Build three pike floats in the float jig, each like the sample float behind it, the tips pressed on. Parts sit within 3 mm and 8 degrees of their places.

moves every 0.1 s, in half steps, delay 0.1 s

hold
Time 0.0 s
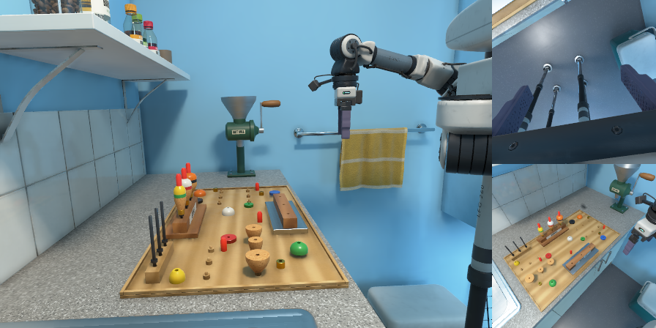C511 R567525471500600499520501598110e654491485

Re495510506
Re489526517
hold
hold
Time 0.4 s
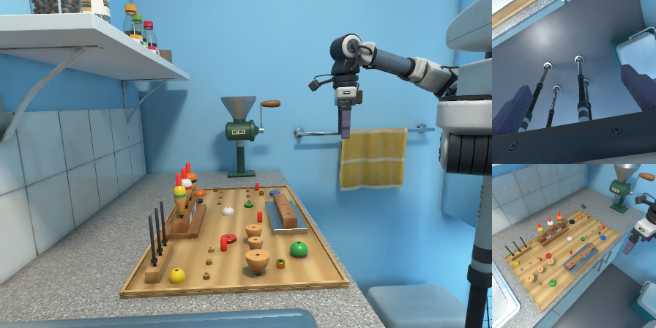C511 R567525471500600499520501598110e652494487

hold
hold
B505496500
B514487500
B525477501
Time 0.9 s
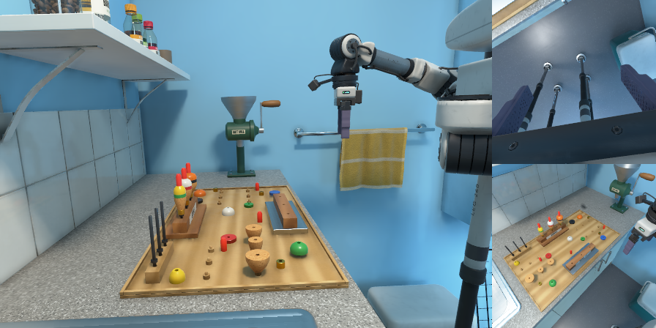C511 R566524471500600500520500598110e652494487

B532471501
B533470501
B528475501
B517484501
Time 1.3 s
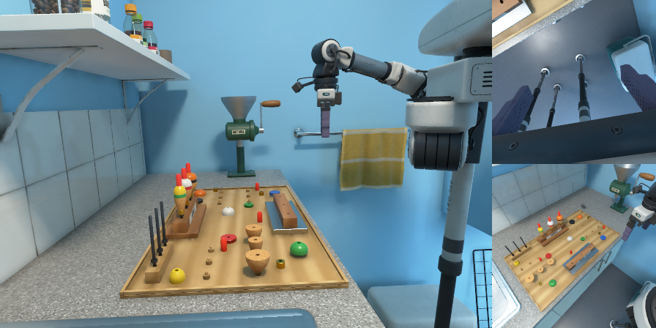C511 R556525486500600499520501598110e643494500

hold
hold
hold
hold
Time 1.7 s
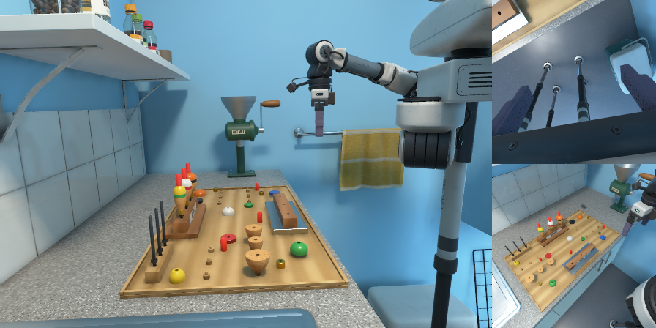C511 R554524488500600499520501598110e639494505

hold
hold
hold
R490488487
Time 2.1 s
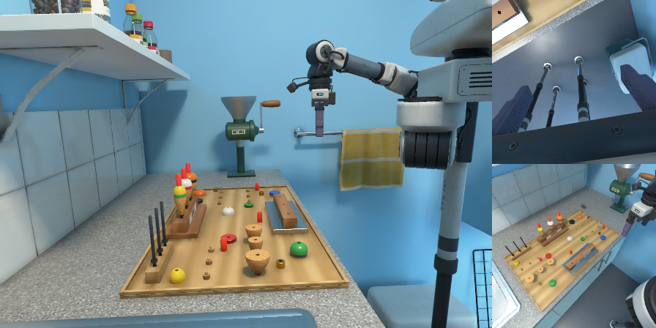C511 R554525488500600499520501598110e639494505

R477480472500498500460
R455490447500496500460
R439508429500496500460e416488526
R429520416500496500500e395494530
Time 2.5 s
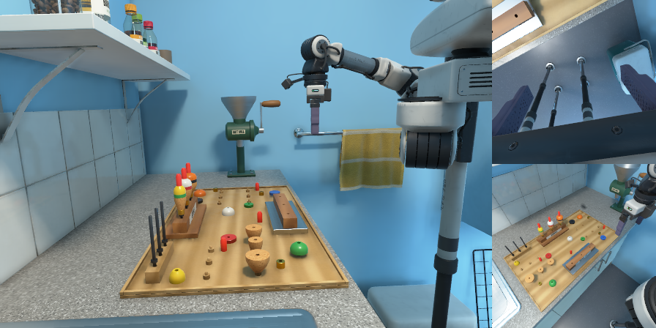C511 R548523481500600499518500598110e633490506

R425524411499494502500e380506530
R426524409499494502460e378498516
R426522409499494502460e383482500
R427520412500494500460e379486492
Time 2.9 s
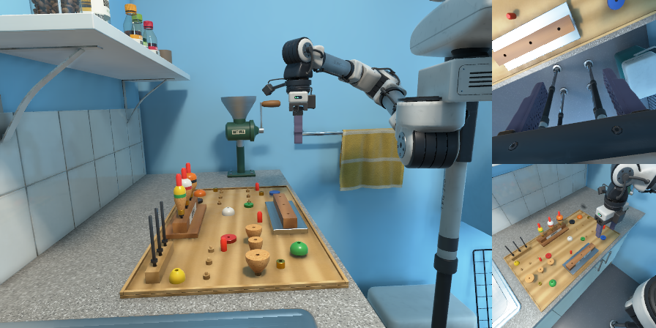C511 R532527462500600500514500599063e610490511

R425520411500494500468e371500490
R425524411499494502500e371504480
R424522412499494502500e370516474
R425522411e376514464
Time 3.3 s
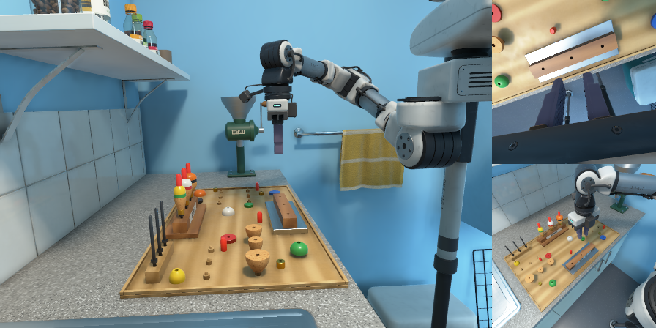C511 R515532441501600500510500600024e577489507

R425522411499496502500e385506453
R425522411500494503500e388512445
R425522411500494503500e388528442
R425522411499494502500e397526434
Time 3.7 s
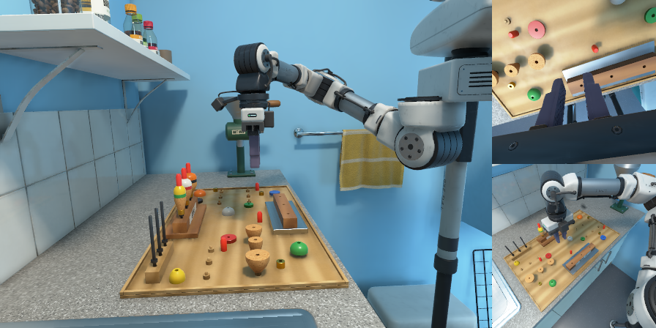C511 R500537423500600500506500600024e553492496

R424522412500494500500
R424522412500494500500
R424522412499494502500
R424522412499494502500
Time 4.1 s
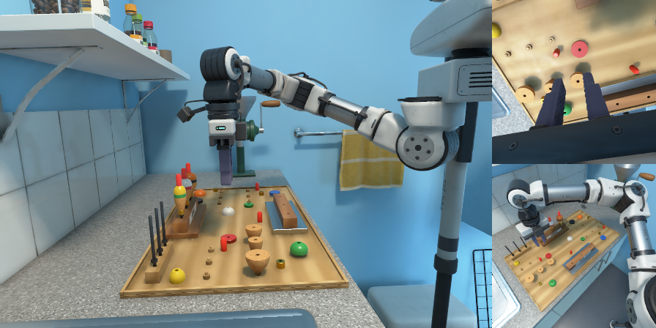C511 R485542404501600500502500600024e535495479

R424522412
R422522411500496503500
R425522414499494502500
R436518427499494502500
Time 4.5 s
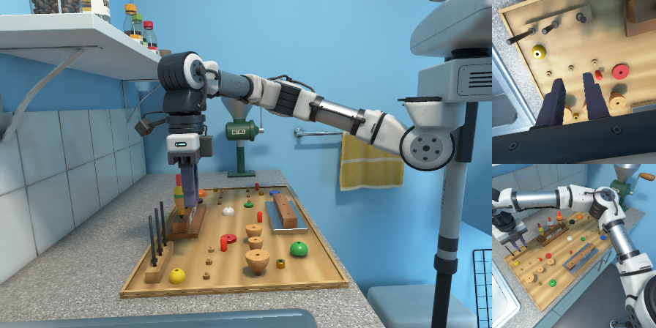C511 R470546385501600500499500600024e522499459

R451514446
R471508472
R488502493
hold
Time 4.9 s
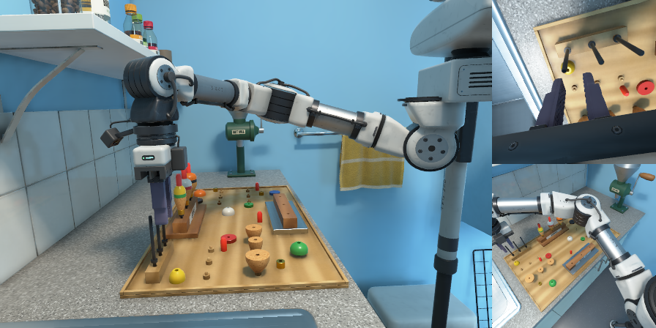C511 R463548378500600500497500600024e518501449

hold
R487514497
R473530492
R472542491
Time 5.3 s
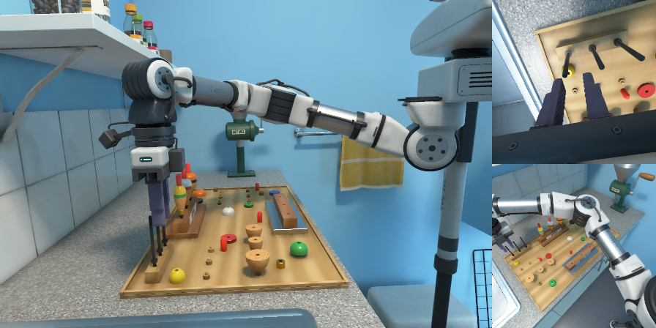C511 R462550377500600500497500600024e518501449

R479544494
R490536497
R497528500
R500516500
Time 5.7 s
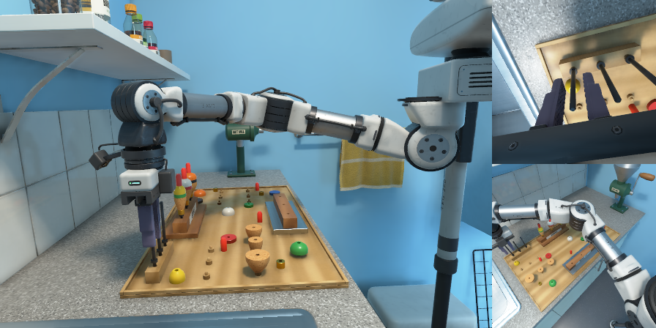C511 R458559376500600500497500600024e516507446

hold
hold
R500498500500498500476
hold
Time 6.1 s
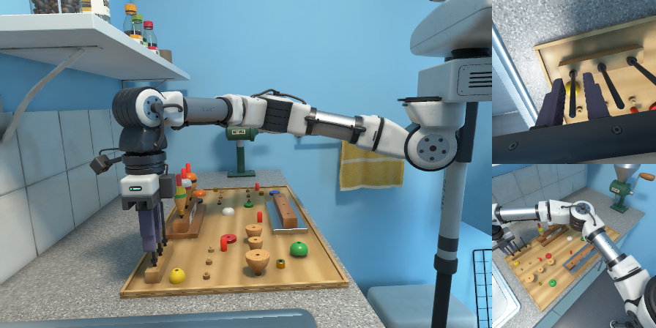C511 R458559376500600500497500600024e516507447

R500500500500500500500
hold
hold
hold
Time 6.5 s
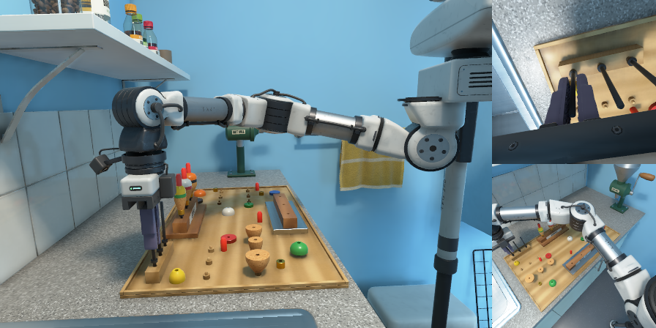C511 R458559376500600500497500600005e516507447

hold
hold
R500472500
R506446502
R529446512
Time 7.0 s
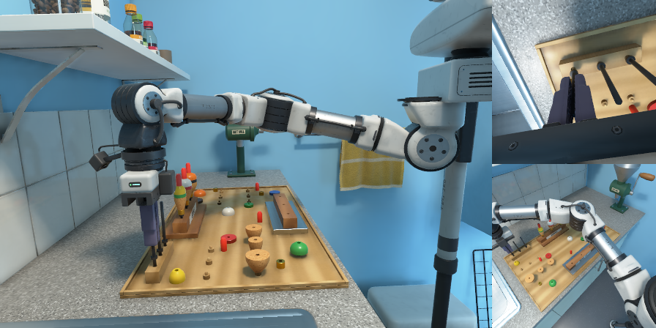C511 R458554376500600500497500600005e517504446

R556466523
R580478537
R598482546
R605486554
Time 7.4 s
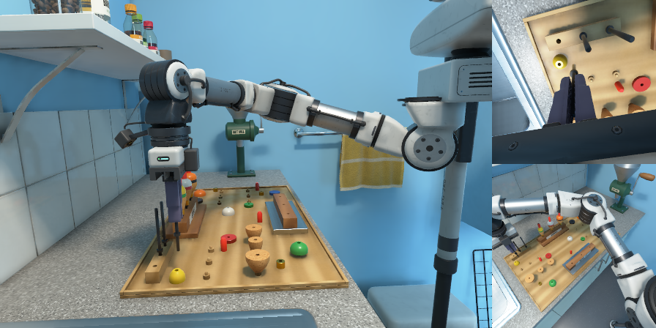C511 R470549382499600500497500600005e520501455

R604486559501500498500e552474589
R600486563
R598486569
R596486572
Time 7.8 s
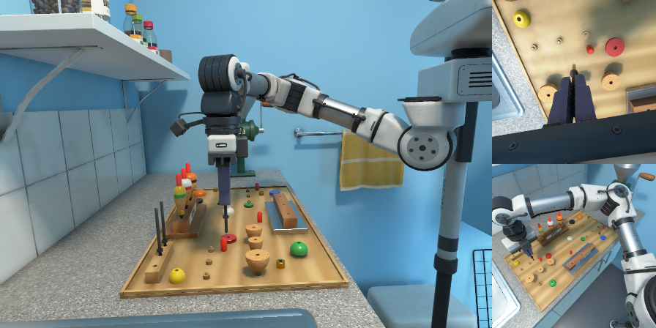C511 R493546396499600500497500600005e534495478

R590486576
R587486581
R584486584
R577486586
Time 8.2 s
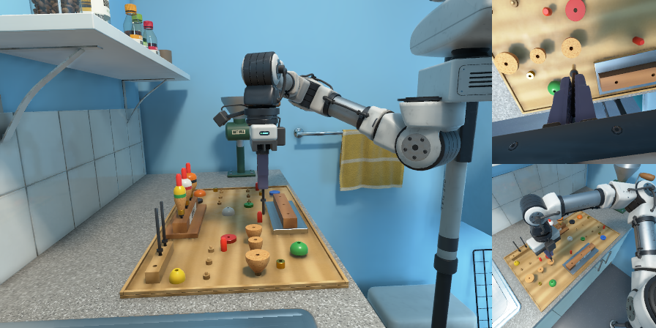C511 R509543410499600500497500600005e545494491

R570490583
R550506562
R530522539e547514531
R514520518e522508514
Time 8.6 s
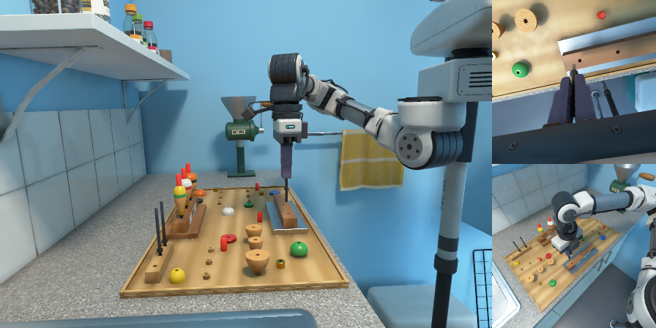C511 R522543425500600500497500600005e564498505

hold
hold
hold
R497514500
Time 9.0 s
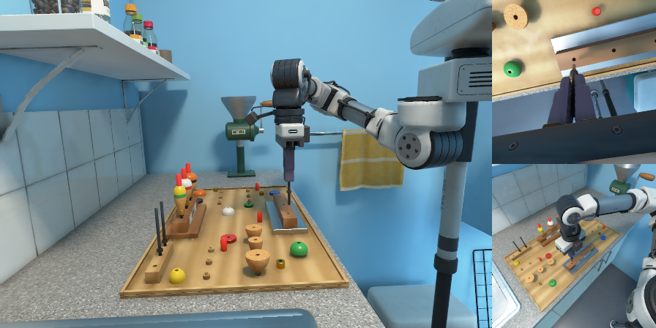C511 R523544426500600500497500600005e565499506

R494528501
R497530500
R497524500
R500518500
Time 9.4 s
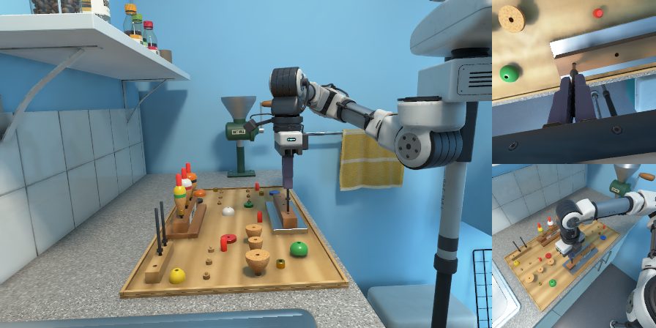C511 R522549426500600500497500600005e564501506

R500516500
hold
hold
hold
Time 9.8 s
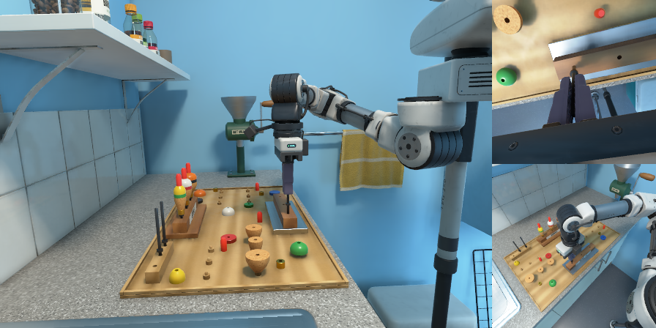C511 R522552426500600500497500600005e564502507

R500508500
R500516500
R500520500
R500518500499500502517
R500512500
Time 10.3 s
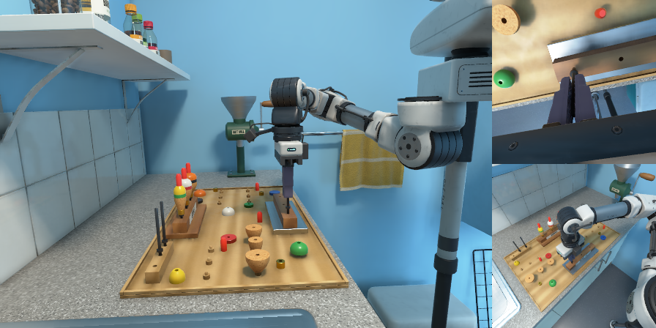C511 R522555426500600500497500600005e564504507

R500506500500500500500
hold
hold
hold
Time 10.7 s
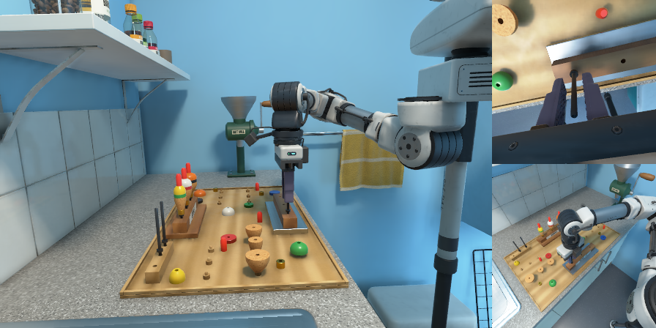C511 R522556426500600500497500600022e563504507

hold
hold
R470494499
R438490498500500500503
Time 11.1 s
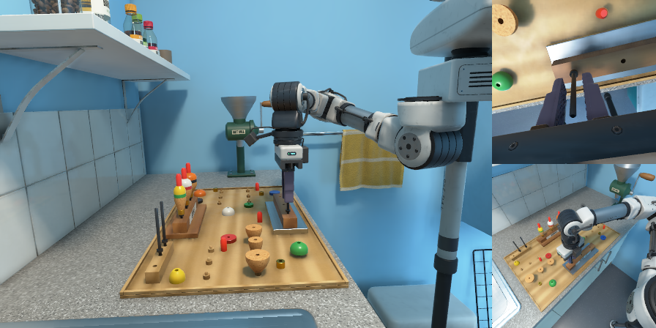C511 R522556426500600500497500600022e563504507

R412486492
R401484486
R395482479
R395484469
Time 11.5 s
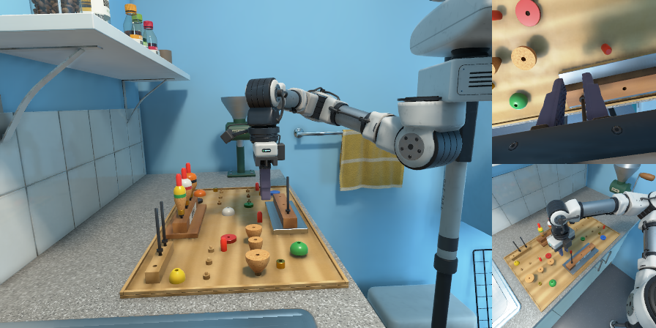C511 R504553424501600500497500600025e551503499

R399484457
R404484448
R411482438
R419484429
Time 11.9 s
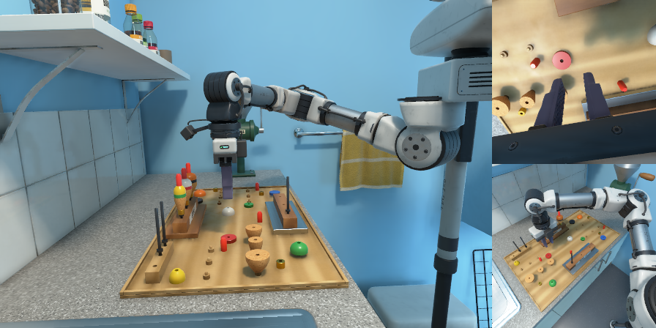C511 R483550415501600500497500600025e536502485

R426482419
R434484413
R443484410
R453488415
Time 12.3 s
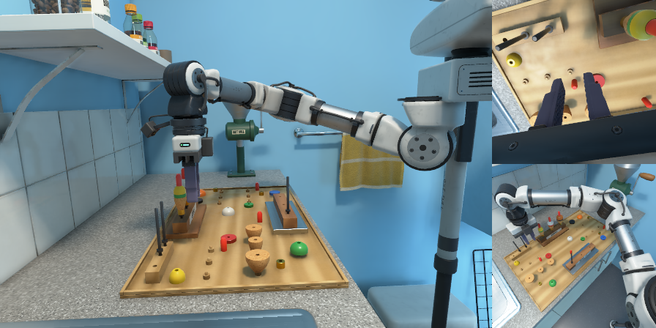C511 R469546398500600500497500600025e524501466

R469504435
R482520461
R492520484
hold
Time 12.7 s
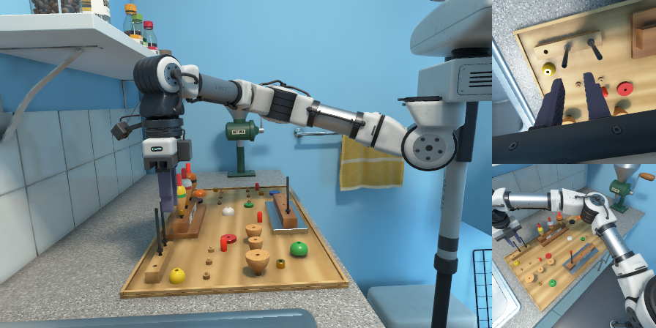C511 R463547387500600500497500600025e520502457

R501500498
hold
R497502500
R486516499
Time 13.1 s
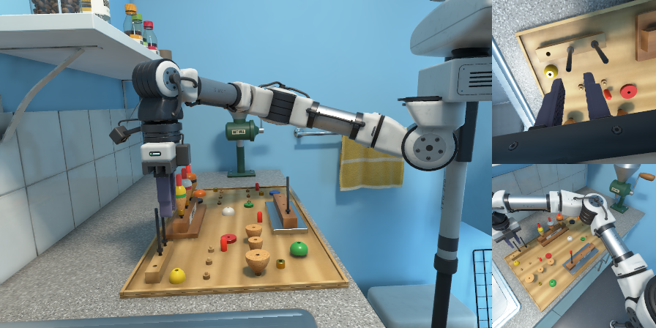C511 R463548386500600500497500600025e520502457

R474530497
R474542497
R480544500
R490538500
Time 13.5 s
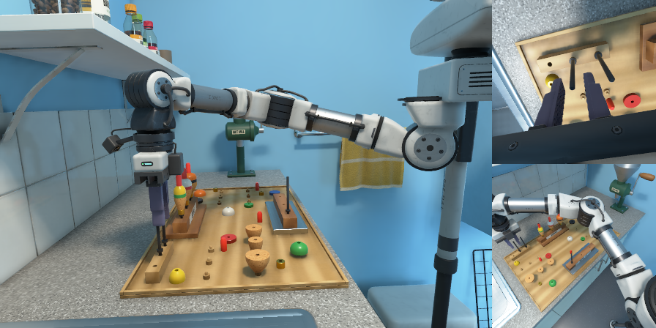C511 R459553386500600500497500600025e519505455

R496528499
R500516500
hold
hold
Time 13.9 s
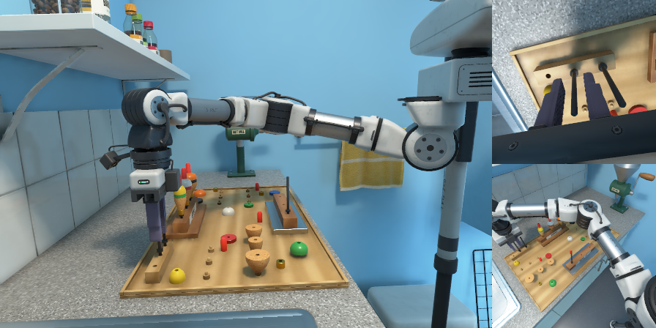C511 R458560386500600500497500600025e518508455

R500500500500500500475
hold
hold
hold
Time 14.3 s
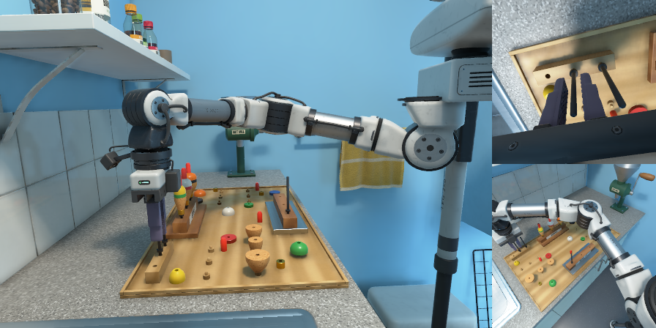C511 R458560386500600500497500600006e518508455

hold
hold
hold
hold
R500472500
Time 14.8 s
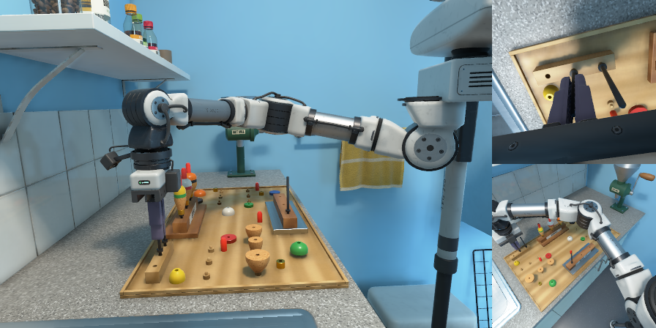C511 R458560386500600500497500600005e518508455

R504448501
R523448510
R544466522
R567480537
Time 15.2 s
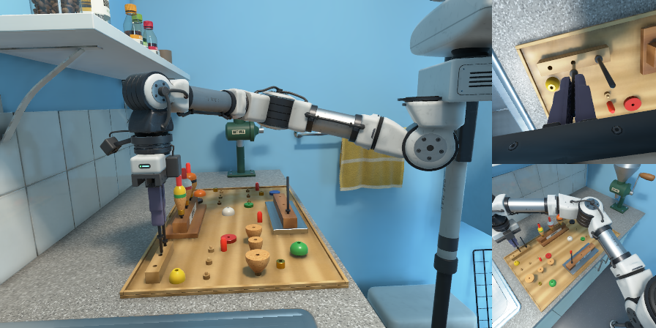C511 R461551387499600500497500600005e520504458

R586486549
R594486558
R593486563
R589488565e560482580
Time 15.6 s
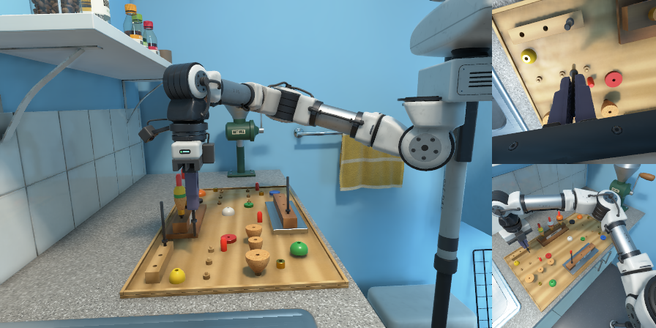C511 R475548396499600500497500600005e527501471

R588490566
R587488571
R583488575
R579488577
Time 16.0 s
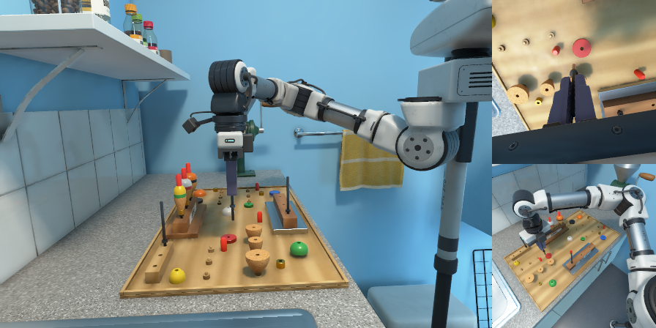C511 R495546411499600500497500600005e544499492

R577488580
R573488582
R570488585
R566488585
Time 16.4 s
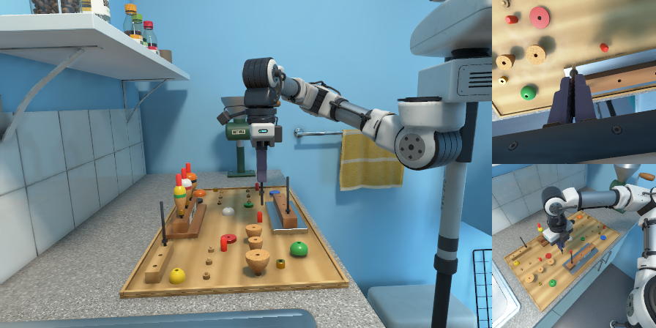C511 R511543428499600500497500600005e562501505

R557492580e594514546
R540508559e579500529
R523522536e559486516
R510520516e532486505
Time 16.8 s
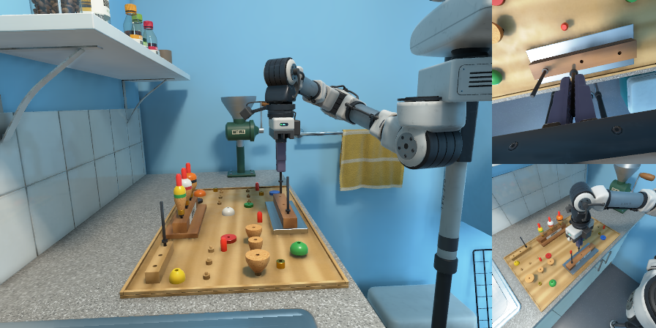C511 R520542441500600500497500600005e576502512

hold
R500502500
hold
R500502500
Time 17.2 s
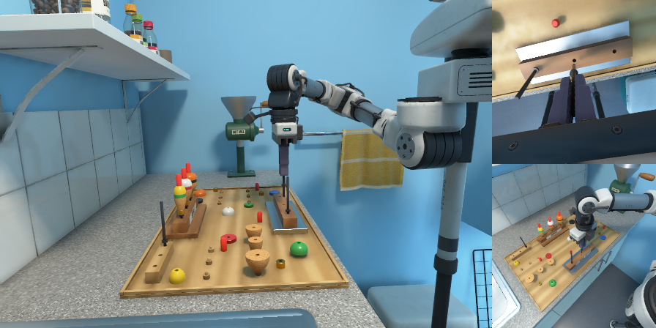C511 R522545443500600500497500600005e580501512

R499514502
R499526502
R497528500
R500522500
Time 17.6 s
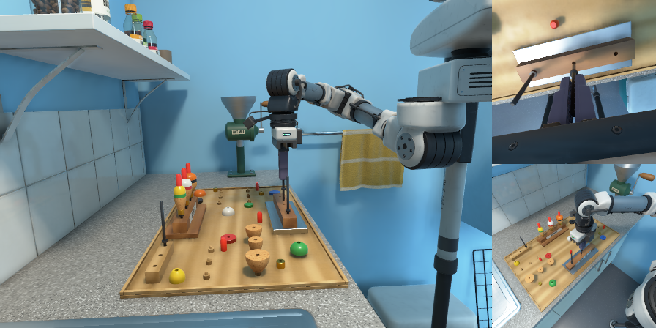C511 R522548444500600500497500600005e580502513

R500516500
R500514500
R500510500
hold
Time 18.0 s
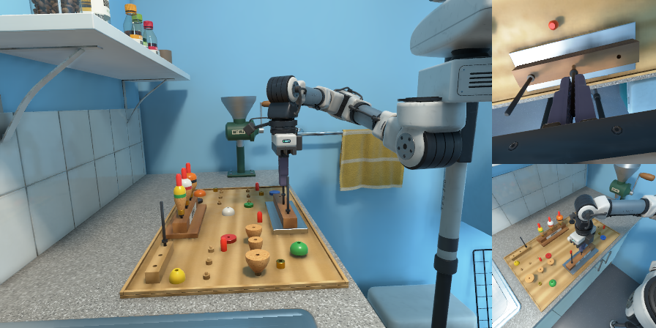C511 R521552444500600500497500600005e580504513

hold
hold
R500508500
R500516500
R500520500
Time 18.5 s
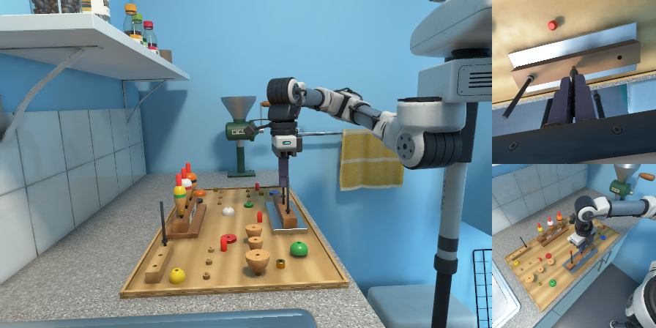C511 R522554444500600500497500600005e580505513

R500518500500500500517
R500512500
hold
hold
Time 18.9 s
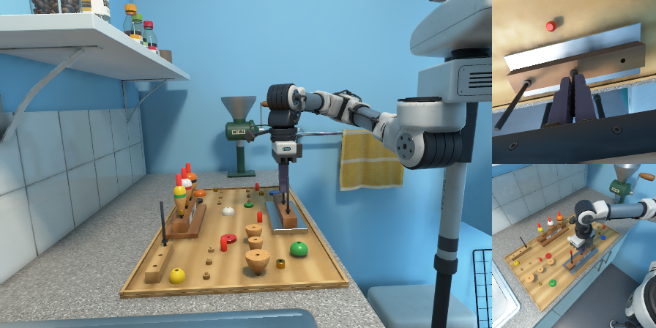C511 R522556444500600500497500600018e580506514

hold
hold
hold
hold
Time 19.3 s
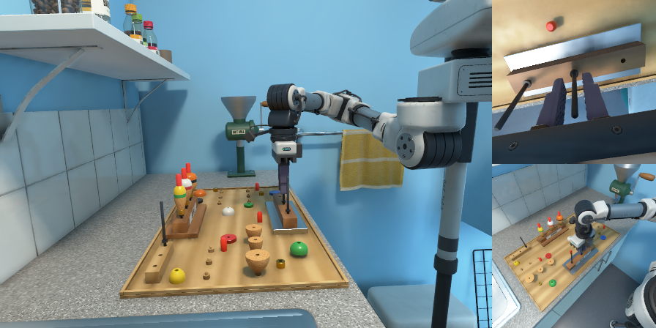C511 R522556444500600500497500600022e580506514

R491470498
R477442497
R446440491
R416460485500500500503
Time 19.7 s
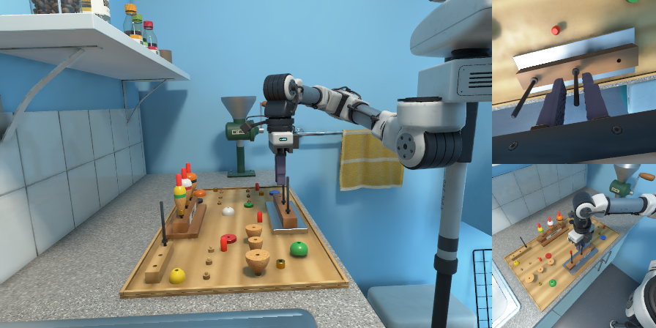C511 R518549443500600500497500600022e578503513

R396484474
R389498466
R391506455
R395506446
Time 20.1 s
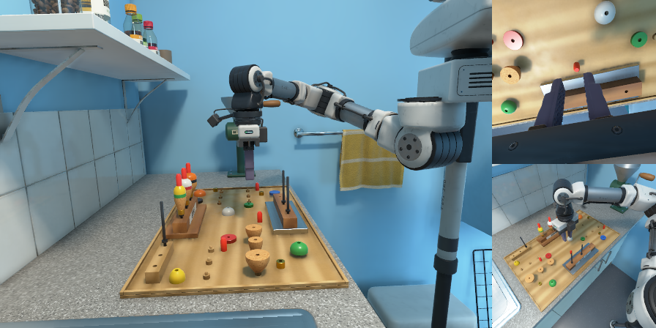C511 R495546436501600500497500600025e557500502

R402508434
R410506424
R417508415
R425508408
